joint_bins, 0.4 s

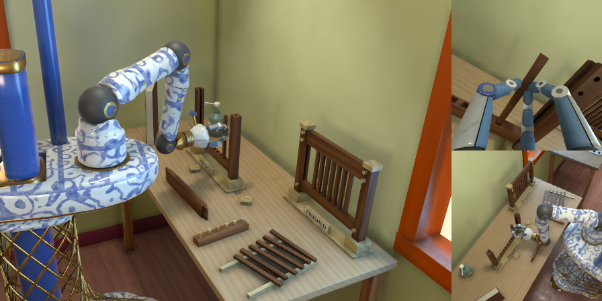R joints -34 70 7 120 22 -101 87, 534 272 910, 96 26 -1, 26 -96 1, 9, tips 0 -18 146, 7 7 144, -7 7 143. Torso joints 592. Base. Camera -12 -1296 1635, 30 85 -44, 95 -32 4

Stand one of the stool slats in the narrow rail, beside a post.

128 136 128 122 127 126 129 0 128 128 128 128 128 128 128 128 128 128 128 128 128
